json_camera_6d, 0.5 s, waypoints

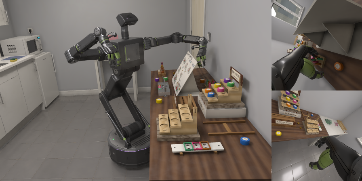R -137 -175 1456, 8 93 35, 65 22 -73, 67, tips 15 6 124, 24 88 126, 6 88 126, -10 40 66, -21 39 59. L 572 -219 1925, 28 96 7, 64 -25 73, 63, tips 15 -8 124, 24 -86 126, 6 -86 125, -10 -40 66, -21 -40 59. Base. Camera 671, -7 -93 -35
{"right": {"position": [-0.137, -0.175, 1.456], "rotation": [0.757, -0.283, 0.589, 0.649, 0.221, -0.728], "gripper": 0.067, "thumb": [0.015, 0.006, 0.124], "index": [0.024, 0.088, 0.126], "middle": [0.006, 0.088, 0.126], "ring": [-0.010, 0.040, 0.066], "little": [-0.021, 0.039, 0.059]}, "left": {"position": [0.572, -0.219, 1.925], "rotation": [-0.715, 0.160, 0.681, 0.639, -0.247, 0.729], "gripper": 0.063, "thumb": [0.015, -0.008, 0.124], "index": [0.024, -0.086, 0.126], "middle": [0.006, -0.086, 0.125], "ring": [-0.010, -0.040, 0.066], "little": [-0.021, -0.040, 0.059]}, "base": [0.000, 0.000, 0.000]}

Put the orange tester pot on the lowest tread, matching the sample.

{"right": {"position": [-0.137, -0.175, 1.456], "rotation": [0.757, -0.285, 0.588, 0.649, 0.221, -0.728], "gripper": 0.066, "thumb": [0.015, 0.006, 0.124], "index": [0.024, 0.088, 0.126], "middle": [0.006, 0.088, 0.126], "ring": [-0.010, 0.040, 0.065], "little": [-0.022, 0.040, 0.059]}, "left": {"position": [0.585, -0.131, 1.962], "rotation": [-0.447, 0.097, 0.889, 0.858, -0.235, 0.457], "gripper": 0.063, "thumb": [0.015, -0.008, 0.124], "index": [0.024, -0.086, 0.126], "middle": [0.006, -0.086, 0.125], "ring": [-0.010, -0.040, 0.065], "little": [-0.022, -0.040, 0.059]}, "base": [0.000, 0.000, 0.000]}
